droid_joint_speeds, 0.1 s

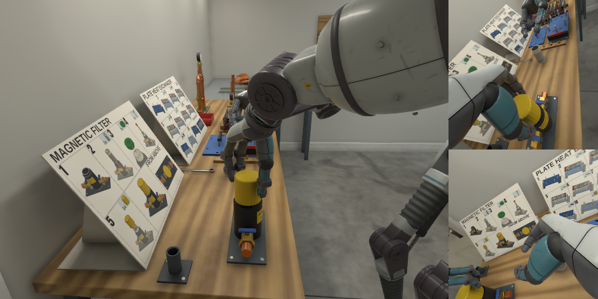R joints 26 46 -8 138 27 -64 107, 625 -207 201, 47 73 -51, 77 -62 -18, 20, tips 21 30 153, 23 85 155, 9 54 93. L joints 126 39 -116 101 112 -35 -27, 702 36 152, 0 1 -100, -25 97 1, 69, tips 21 -13 153, 30 -103 155, 6 -103 155. Torso joints 464. Base. Camera 900 554 457, -25 -89 -39, -96 28 -3

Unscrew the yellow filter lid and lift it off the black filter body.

[0.01, 0.01, 0.02, 0.01, 0.02, 0.00, 0.00, 0.84, 0.000, 0.000, 0.000, 0.000, 0.000, 0.000, 0.000, 0.000, 0.000, -0.29, -0.12, 0.43, -0.43, 0.67, -0.88, -1.58, 0.42, 0.000, 0.000, 0.000, 0.000, 0.000, 0.000, 0.000, 0.000, 0.000, -0.007, 0.000, 0.000, 0.00]
